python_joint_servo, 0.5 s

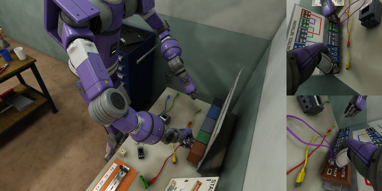R joints 79 30 -114 69 50 5 -25, 531 -76 737, 57 3 -82, 0 100 3, 0, tips 24 39 122, 16 59 125, 6 45 63, -11 43 56. L joints 27 49 -48 110 -3 -42 9, 437 213 788, 43 38 -82, -66 75 0, 7, tips 15 -31 124, 15 -62 125, 6 -43 74, -10 -40 66. Torso joints 487. Base. Camera 562 -591 1526, -36 62 -70, 85 52 2
right.servo_j([1.377, 0.523, -1.989, 1.204, 0.875, 0.086, -0.439])
right.gripper.move(0.000)
right.move_thumb(0.024, 0.039, 0.122)
right.move_index(0.016, 0.059, 0.125)
right.move_middle(0.006, 0.045, 0.063)
right.move_ring(-0.011, 0.043, 0.056)
left.servo_j([0.463, 0.859, -0.841, 1.915, -0.050, -0.734, 0.157])
left.gripper.move(0.007)
left.move_thumb(0.015, -0.031, 0.124)
left.move_index(0.015, -0.062, 0.125)
left.move_middle(0.006, -0.043, 0.074)
left.move_ring(-0.010, -0.040, 0.066)
torso.move(0.487)
base.move(0.000, 0.000, 0.000)

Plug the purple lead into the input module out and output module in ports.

right.servo_j([1.296, 0.574, -1.866, 1.265, 0.838, 0.019, -0.509])
right.move_thumb(0.019, 0.053, 0.117)
right.move_index(0.019, 0.041, 0.118)
